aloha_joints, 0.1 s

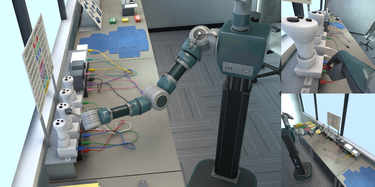R joints 48 20 27 47 -54 -105 131, 494 -588 141, 8 -43 -90, -97 -25 4, 0, tips 9 44 121, 15 65 126, 6 45 62, -10 43 56, -22 42 51. Torso joints 734. Base. Camera 1439 216 1168, -73 -38 -57, -43 90 -5
[0.838, 0.350, 0.474, 0.817, -0.943, -1.824, 2.287, 0.00, 0.009, 0.044, 0.121, 0.015, 0.065, 0.126, 0.006, 0.045, 0.062, -0.010, 0.043, 0.056, -0.022, 0.042, 0.051, 0.734, 0.000, 0.000, 0.000]

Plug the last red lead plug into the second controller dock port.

[0.845, 0.354, 0.475, 0.800, -0.939, -1.807, 2.294, 0.00, 0.023, 0.063, 0.112, 0.022, 0.029, 0.110, 0.006, 0.045, 0.063, -0.010, 0.044, 0.056, -0.022, 0.042, 0.051, 0.734, 0.000, 0.000, 0.000]
